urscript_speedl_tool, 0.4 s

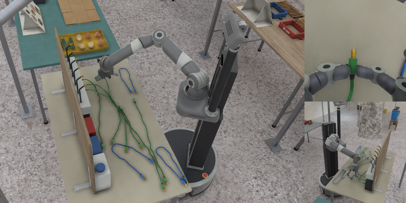R -220 1594 1704, -14 88 45, 81 -17 57, 7, tips 0 -20 158, 30 94 176, 0 10 161, -30 93 177. Base. Camera 2454, 7 73 68, 100 -9 0

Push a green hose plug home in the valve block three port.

speedl(in_tool([-0.058, -0.050, -0.053, 0.20, 0.18, -0.66]), a=5)
rq_move(255)
set_thumb([0.000, 0.018, -0.012])
set_index([0.000, 0.003, -0.001])
set_middle([0.000, -0.026, -0.023])
set_ring([0.000, 0.003, -0.002])
set_base([0.000, 0.000, 0.000])
